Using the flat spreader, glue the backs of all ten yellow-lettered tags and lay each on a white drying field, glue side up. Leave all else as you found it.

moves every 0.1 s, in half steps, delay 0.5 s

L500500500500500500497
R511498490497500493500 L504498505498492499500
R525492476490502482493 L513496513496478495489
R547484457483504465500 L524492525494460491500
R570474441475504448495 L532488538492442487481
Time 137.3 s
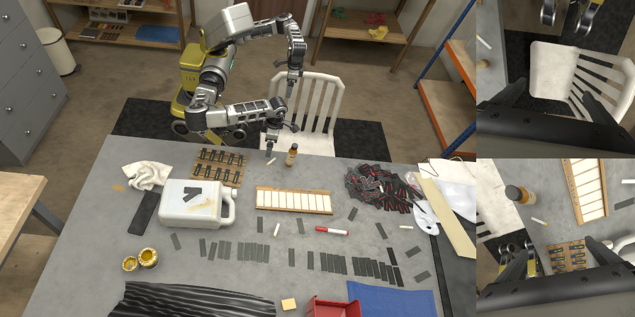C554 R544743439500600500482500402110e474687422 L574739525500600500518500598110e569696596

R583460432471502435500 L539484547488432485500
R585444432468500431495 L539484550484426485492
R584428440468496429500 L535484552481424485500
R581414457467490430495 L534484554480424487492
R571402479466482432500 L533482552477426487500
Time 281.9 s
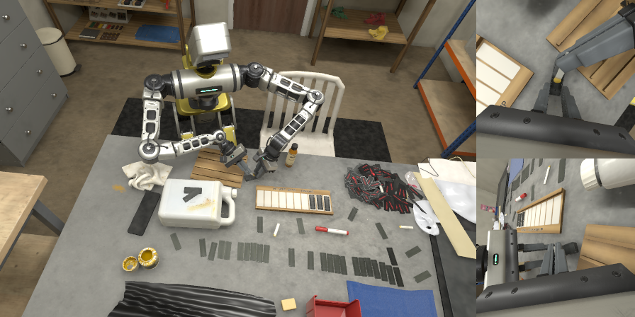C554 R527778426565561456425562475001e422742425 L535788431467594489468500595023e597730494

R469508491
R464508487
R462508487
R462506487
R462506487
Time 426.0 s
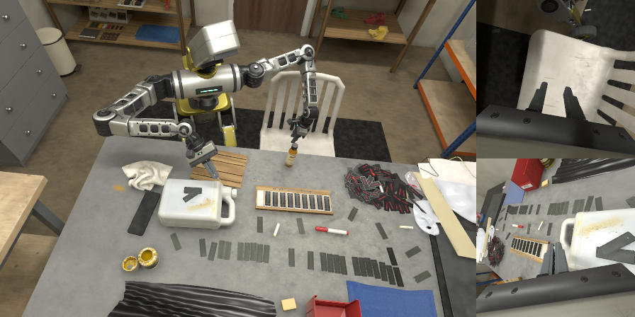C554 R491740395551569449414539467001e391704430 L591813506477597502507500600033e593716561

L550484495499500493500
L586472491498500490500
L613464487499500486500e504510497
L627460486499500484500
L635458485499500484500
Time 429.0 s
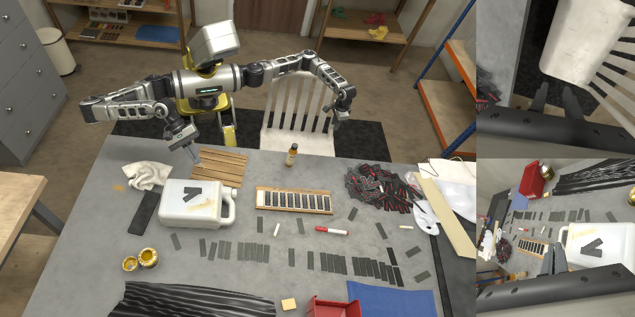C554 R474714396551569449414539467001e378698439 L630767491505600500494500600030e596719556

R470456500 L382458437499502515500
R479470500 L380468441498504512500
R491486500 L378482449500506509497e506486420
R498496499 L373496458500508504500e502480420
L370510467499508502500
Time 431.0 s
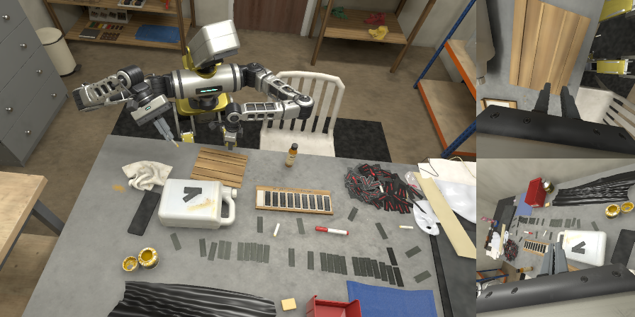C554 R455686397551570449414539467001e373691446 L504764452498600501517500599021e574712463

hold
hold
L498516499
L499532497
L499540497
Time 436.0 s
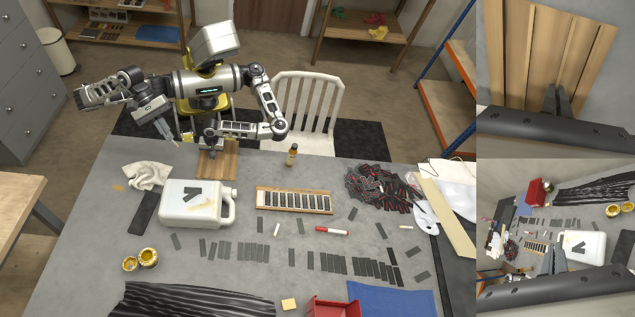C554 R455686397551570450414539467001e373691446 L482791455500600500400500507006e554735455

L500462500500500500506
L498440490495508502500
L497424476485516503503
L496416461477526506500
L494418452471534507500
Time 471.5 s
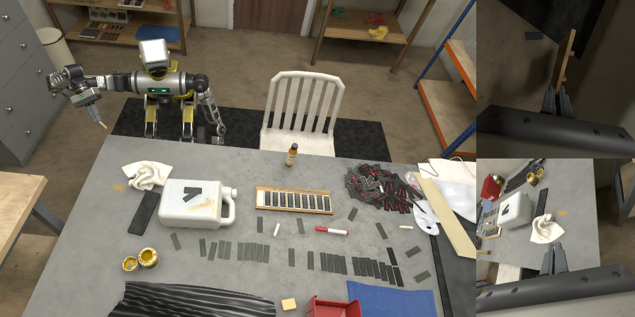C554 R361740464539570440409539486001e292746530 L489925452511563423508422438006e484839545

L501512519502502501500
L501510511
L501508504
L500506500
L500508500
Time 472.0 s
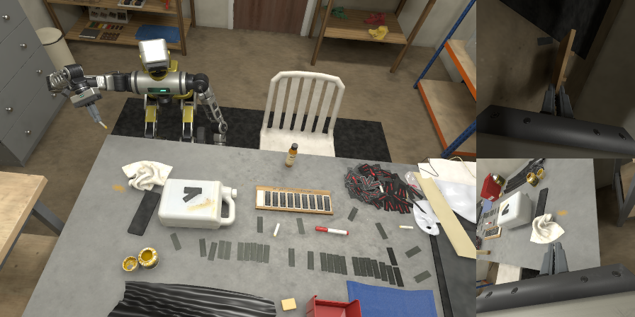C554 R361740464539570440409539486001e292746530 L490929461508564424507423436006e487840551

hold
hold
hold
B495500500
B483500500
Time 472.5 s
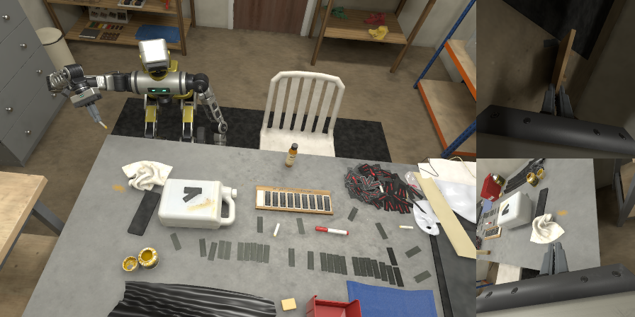C554 R361740464539570440409539486001e292746530 L491932464508565424506424436006e487840551

B468500500
B456500500
B453500500
B458500500
B471500500
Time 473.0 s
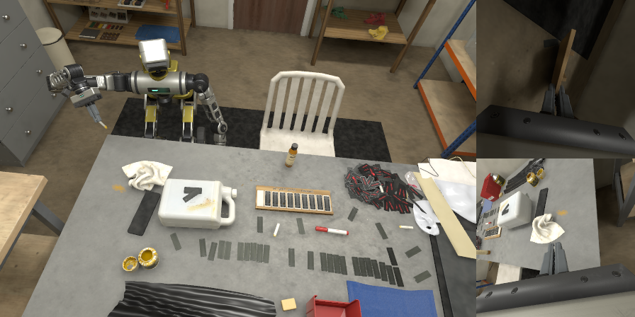C554 R361741464539570440409539486001e292746530 L491932464508564424506423436006e486840550

B488500500
hold
hold
L500500500500500500500 B495500500
B483500500
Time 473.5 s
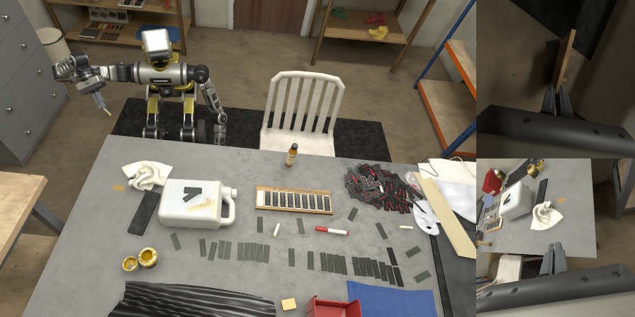C554 R361740486539570440409539486001e292746552 L490932486508564424506424436006e486840572

B469500500
B457500500
B448500500
B443500500
B444500500
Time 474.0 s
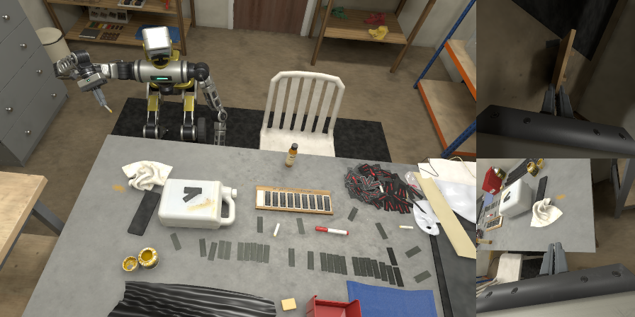C554 R361741489539570440409539486001e292746555 L490932489508564424506423436006e486840576

B450500500
B460500500
B472500500
B487500500
hold
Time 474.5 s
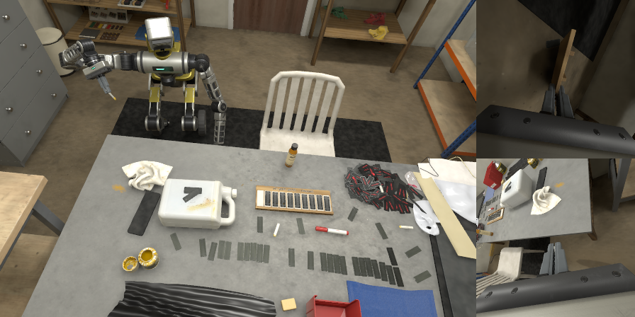C554 R360740513539570440409539486001e291746579 L489932513508564424506423436006e485840599

hold
R500500500
hold
hold
R500498500 L500498500
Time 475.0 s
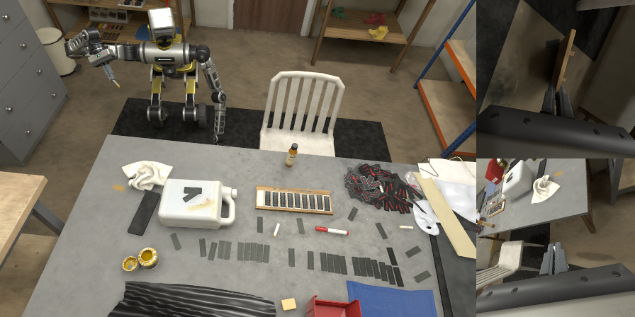C554 R359740533539569440409539486001e290746598 L488932533508564424506423436006e485840619

R500492500e500492500 L500492500e499492502
R500482500e500482500 L500482500e500482500
R500472500e500472500 L500470500e500470500
R500464500e500464500 L500460500e501462502
R500456500e500456500 L498450499e503460511
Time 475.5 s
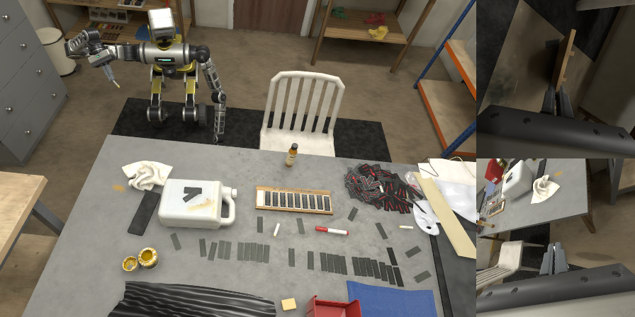C554 R359740532539570440409539486001e290746598 L489932532508564424506423436006e485840618

R500448500e504452499 L498444501498500499500e504464522
R500448500e503454497 L499448502e503464519
R500456500e501458498 L500452500e502462509
R500462500e500460500 L500456500e501458502
R499460502e500460500 L500456500e502458501
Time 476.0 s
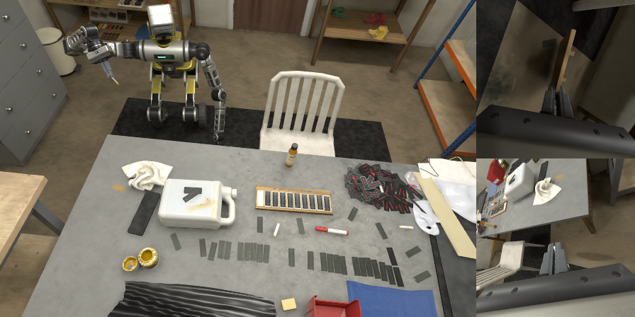C554 R359734532539570440409539486001e291740598 L489926532508565424506424435006e485834619

R499462502e498460501 L500458500e501458498
R500460500e499460502 L498458499e500458500
R500458500e500458500 L498456499e501460504
R500460500e500460500 L500458500e501460502
R500460500e500460500 L500458500e501460502
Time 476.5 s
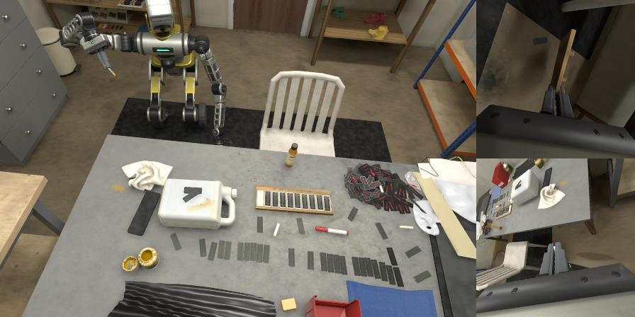C554 R359722532539570440409539486001e291728598 L489914532508565424506424436006e485824622

R500462500e500462500 L500458500e502460501
R500460500e500460500 L500458500e501460502
R498460499e500460500 L500458500498500499500e501460502
R500460500e500460500 L500458500e501460502
R500464500e498462499 L500460500e500460500
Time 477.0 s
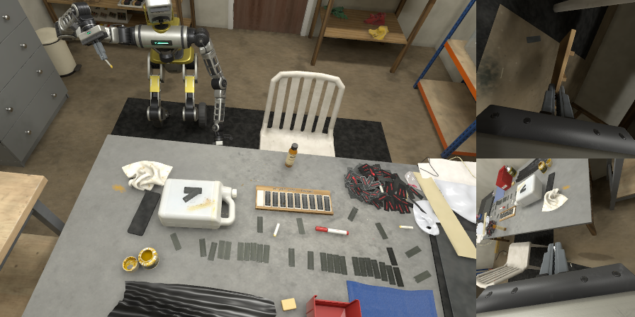C554 R359711532539570440409539486001e291716598 L489903532508565424506424436006e485812621

R500460500e500460500 L500458500e501460502
R500460500e500460500 L498458499e501460502
R499462502e500462500 L500460500e502460501
R500464500e498464499 L500462500e500460500
R500468500e498464501 L500466500e498458491
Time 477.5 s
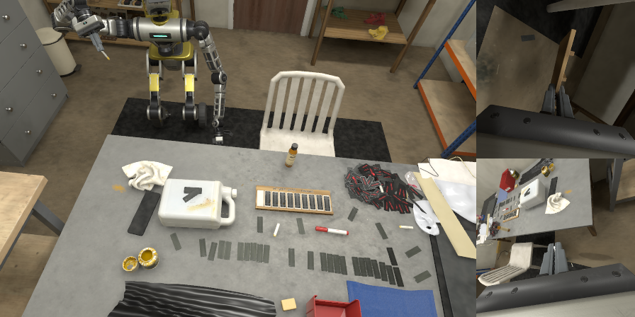C554 R359699532539570440409539486001e291705598 L489891532508564424506423436006e485801621

R500478500e495472503 L498476499e499462483
R500490500e498486501 L500486500e499478487
hold
R500498500
hold
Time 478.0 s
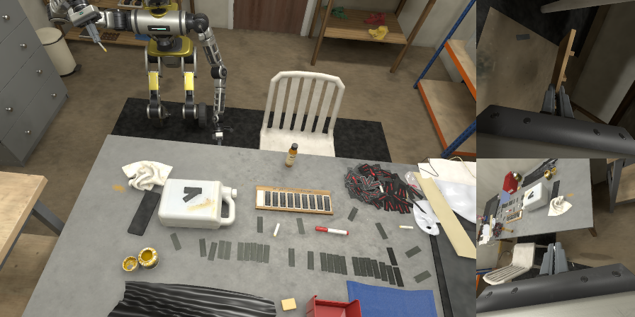C554 R359689532539570440409539486001e291695598 L489881532508564424506423436006e485791621

hold
L498496501
L496476507494500500500
L496452515487500501500
L498426520482500497500
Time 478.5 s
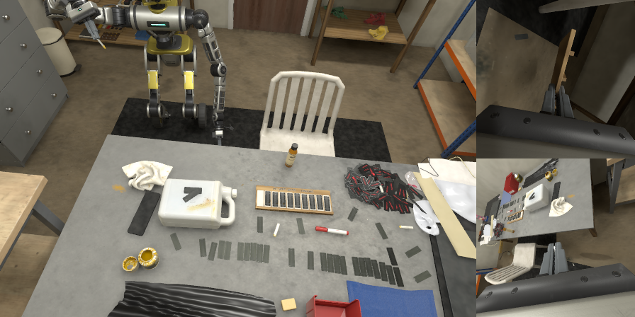C554 R359686532539570440409539486001e290691598 L489878532508564424506423436006e485785618

L495410524478500496500
L493404525476500497500
L492404523475502499500
L490404520478502498500
L492404521478500498500
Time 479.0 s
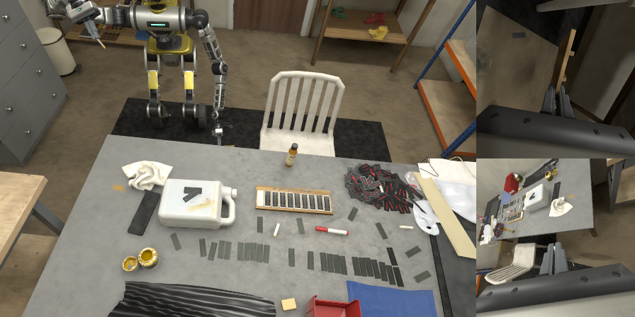C554 R359686532539570440409539486001e290691598 L488873534508561421506421439006e487786626

L491404518478500498500
L491402516478502498500
L492402514478500498500e531470531
L492404512480500498500e528470526
L493404510480500498500
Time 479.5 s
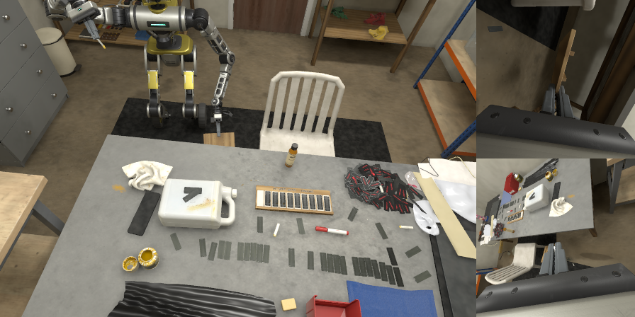C554 R359686532539570440409539486001e290691598 L487848540509545411504411456006e498782646

L493402510480500498500
L492402508478500498500
L491402504476500497500
L491402502476500497500
L490404497474498497500e509490505
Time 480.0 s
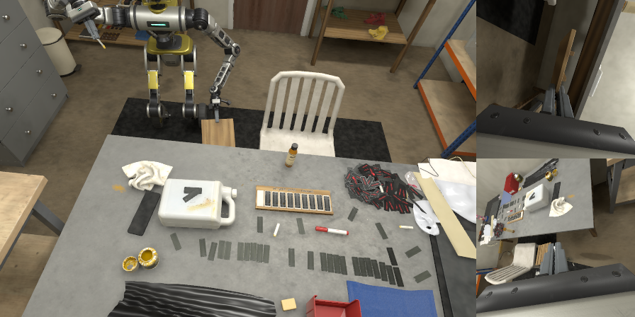C554 R359686532539570440409539486001e290691598 L484822545510527404503404473006e506774656

L493414490476498497500e504500493
L494428476480498498500
L499458450488500499500
L504490426
R500500500 L508504411
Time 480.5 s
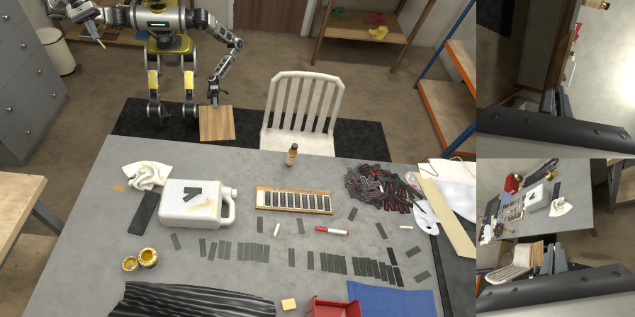C554 R359686532539570440409539486001e290691598 L482798547510510401501400490006e509769662

L510508403500500500500
L509508401502500501500
L509508401
L509510401502500501500
L511510399e475504412
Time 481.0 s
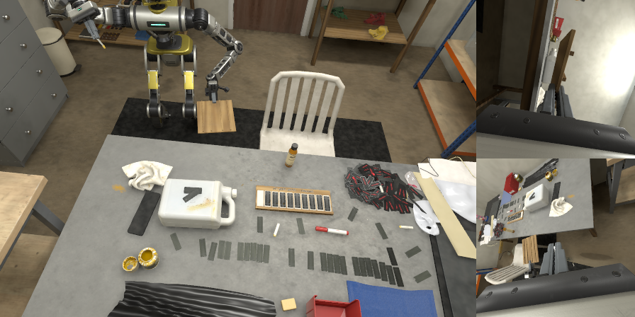C554 R359686532539570440409539486001e291691598 L482781537511494401499400506006e508773654

L510510399502500501500e471500411
L509510401502500501500
L507510407502500501500
L507510417502500501500
L505520443504500501500
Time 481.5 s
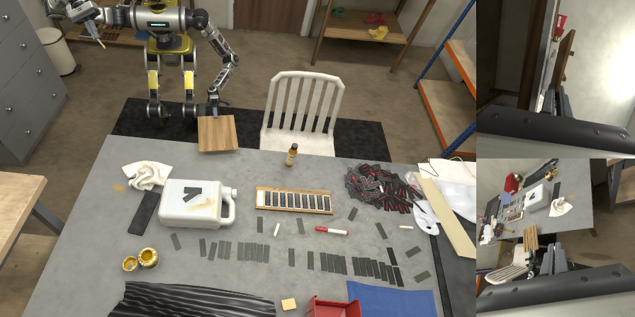C554 R359686532539570440409539486001e290691598 L485783510511495401499400505006e502779632

L504528470504500501500
L501522490
L499506498
L500500500500500500500
hold
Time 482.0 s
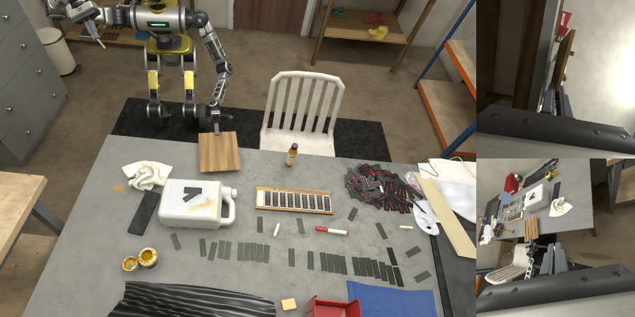C554 R359686532539570440409539486001e290691598 L487786484511497401500400503006e492778609

hold
L499500502
L499504502
L500506500
L500504500
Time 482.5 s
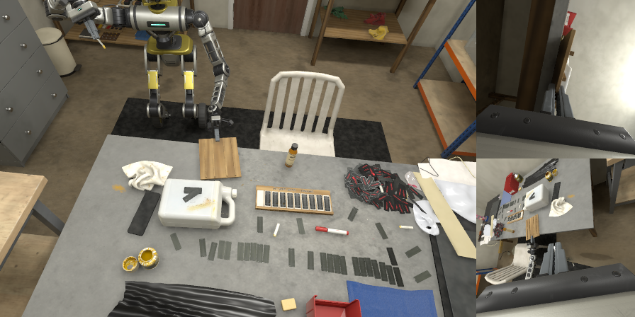C554 R359686532539570440409539486001e290691598 L488790480511500401500400500006e489777605

hold
L498500501500500500517
hold
hold
L500500500
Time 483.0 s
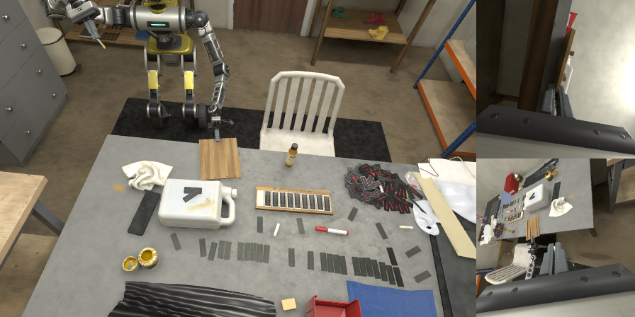C554 R359686532539570440409539486001e290691598 L488791480511500401500400500006e489777605

L501500502
L499500518
L496500536
L494500550500500500503
L494502560500500500506
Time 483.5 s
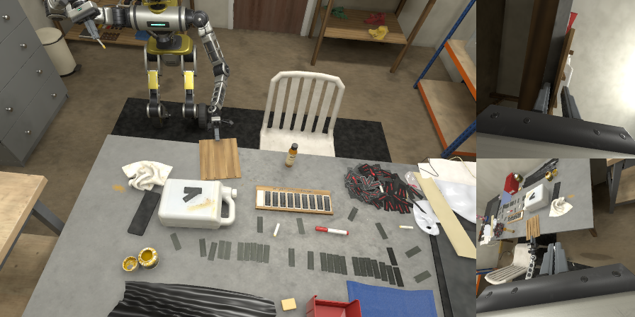C554 R359686532539570440409539486001e290691598 L488791480511500401500400500023e489777605

L493506577
L490508589498500499506
L489510592
L491512591
L492510573
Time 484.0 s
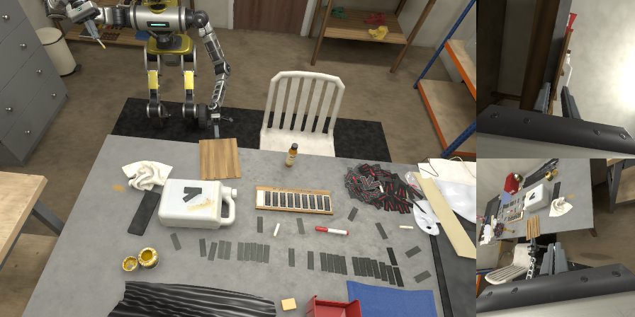C554 R359686532539570440409539486001e290691598 L487791487511500401500400500023e491780612

L494506550e513494541
L497502524
L500500506500500500503
L500500500
hold
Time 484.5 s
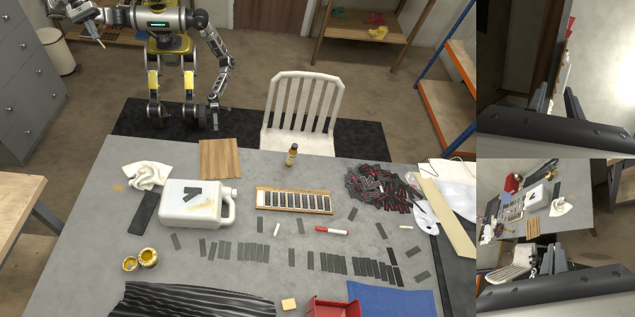C554 R359686532539570440409539486001e290691598 L484794510511500401500400500035e498782633

hold
hold
hold
hold
hold
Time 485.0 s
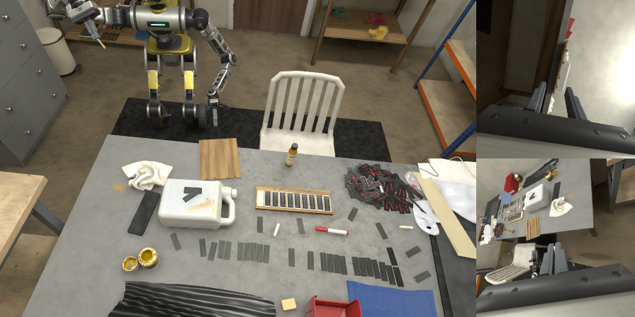C554 R359686532539570440409539486001e290691598 L484795517511500401500400500038e500781639

L499502498
hold
L500500500
hold
hold
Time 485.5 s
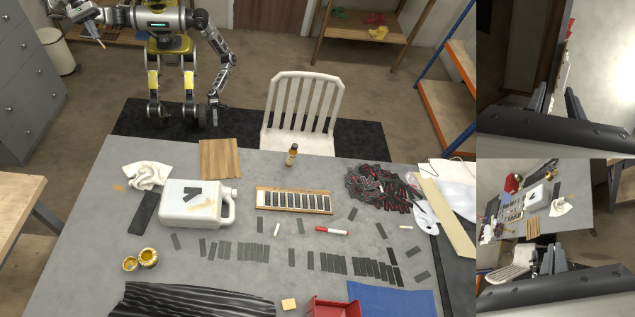C554 R359686532539570440409539486001e290691598 L484795517511500401500400500038e500781639

L494508500502502499500
L481530503506508493500
L464560509511518489500
L445594518519528483500
L433628533529536477500e493504502
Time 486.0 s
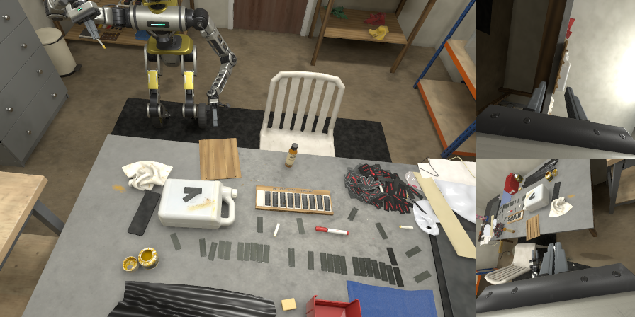C554 R359686532539570440409539486001e290691598 L484795517511500401500400500038e499781639

L424660556539544473500e490506506
L424690587548548470500e493504504
L440710620558552464500e493504502
L461720653565552462500e493504504
L491714680570550457500e493506504
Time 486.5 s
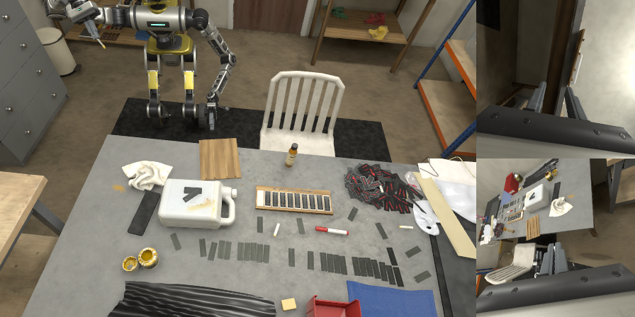C554 R359686532539570440409539486001e290691598 L476808519499508400491401492038e499781639

L526692698571546455500e493506504
L560662702569538453500e493504504
L578624690563534453500e493502504
L587588663552530454500e493502502
L584556631542524462500e496502501
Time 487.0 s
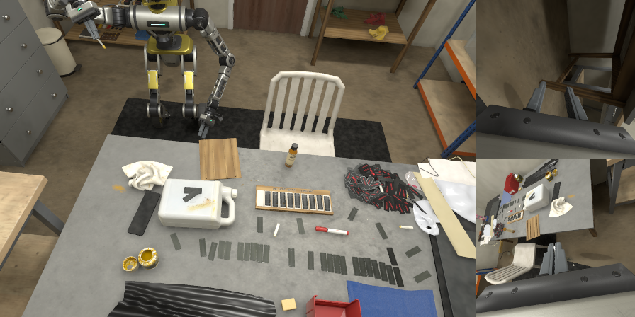C554 R359686532539570440409539486001e290691598 L459860546467558425452422461038e497783639

L569532594531516471500e498502501
L545516554518510480500e498502499
L519506522
L505500504
hold
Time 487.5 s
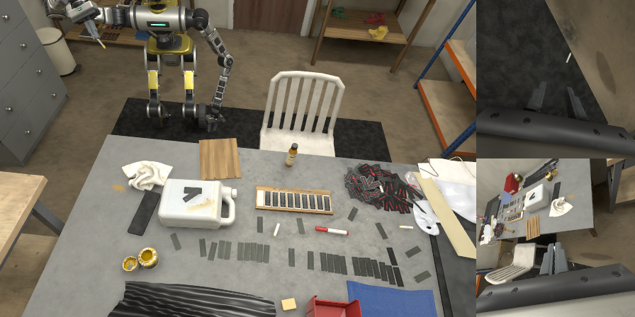C554 R359686532539570440409539486001e290691598 L474900598485598484414479454038e495784641

hold
hold
L498500499
B501500502
B502500510
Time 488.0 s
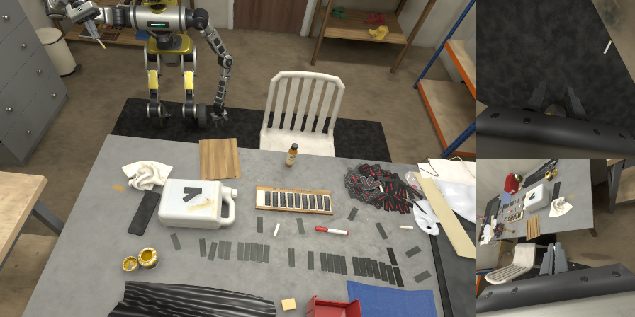C554 R359686532539570440409539486001e290691598 L484905612500600500408500460038e495784641

B505500523
R502500499 B508500538
L500500500503500499500 B510500550
L502500501 B511501560
L500500500500500500500 B513501567
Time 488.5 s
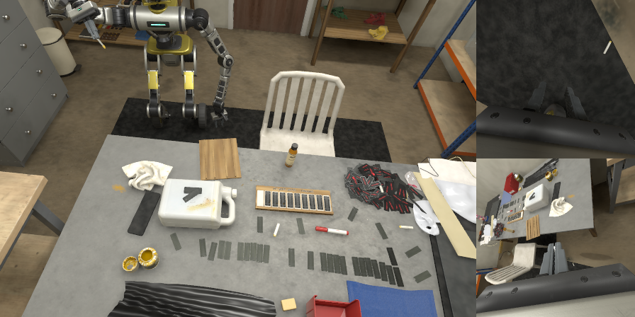C554 R360686532539570440409539486001e291691598 L484904612500600499408499460038e495784641

R503500499 L501502503 B514501571
B514501572
B513501569
B512501563
B510501554
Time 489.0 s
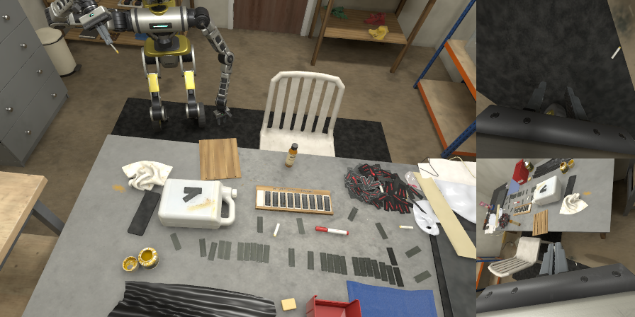C554 R376686524547570445412539474001e301691576 L489904619500600500414500448038e496784651

R499500502 B508500543
B506500530
R496500499 L501498499 B503500515
R496500499 L500500497 B505500500
B514500486
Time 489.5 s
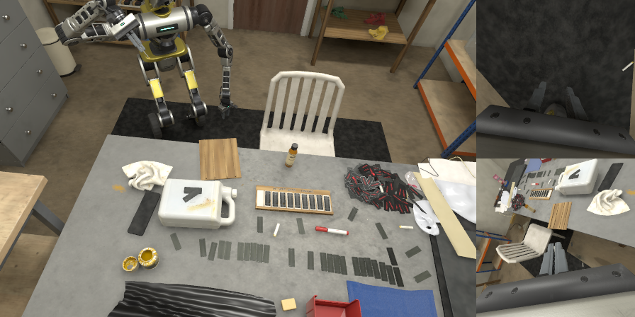C554 R415686513560570461423539450001e325691545 L496905637500600500433500426038e493784668

B528499473
L501500499 B541499462
R500502497 B551498454
R498500499 B557497448
B560497445
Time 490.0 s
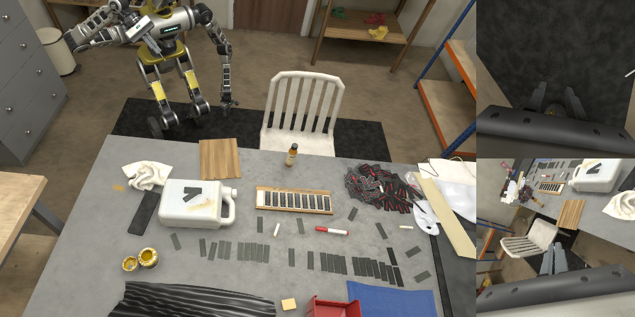C554 R428686512564570467428539443001e335691535 L497905643500600500440500420038e492784673

B560497445
B556497449
B548498456
B537499465
B524499476
